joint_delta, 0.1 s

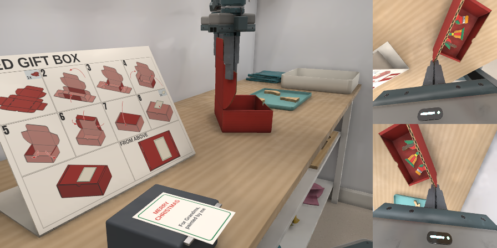R joints 85 19 -109 76 90 -70 -27, 680 -102 181, -1 -1 -100, 100 -8 -1, 2. L joints 74 33 -95 103 75 -81 39, 564 138 180, -2 0 -100, -55 -84 1, 2. Torso joints 845. Base. Camera 299 1039 315, 39 -87 -29, -91 -41 0

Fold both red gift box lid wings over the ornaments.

R505504491522502508687498 L485491518504489487685498 T501 B500500500
